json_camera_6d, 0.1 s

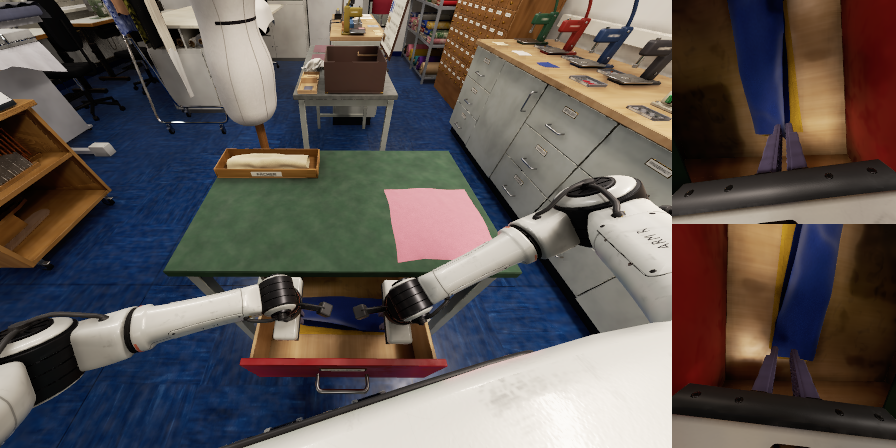R 133 268 622, 0 52 86, 2 -86 52, 22. L -103 262 626, 1 52 86, -1 86 -52, 8. Base. Head -14 49. Camera 1289, 0 -66 -75
{"right": {"position": [0.133, 0.268, 0.622], "rotation": [-1.000, -0.016, 0.011, 0.019, -0.855, 0.518], "gripper": 0.022}, "left": {"position": [-0.103, 0.262, 0.626], "rotation": [1.000, 0.005, -0.014, -0.011, 0.857, -0.516], "gripper": 0.008}, "base": [0.000, 0.000, 0.000], "head": [-0.250, 0.851]}

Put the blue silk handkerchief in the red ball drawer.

{"right": {"position": [0.132, 0.268, 0.622], "rotation": [-1.000, -0.016, 0.010, 0.019, -0.855, 0.519], "gripper": 0.022}, "left": {"position": [-0.103, 0.263, 0.626], "rotation": [1.000, 0.005, -0.014, -0.012, 0.854, -0.521], "gripper": 0.022}, "base": [0.000, 0.000, 0.000], "head": [-0.250, 0.850]}
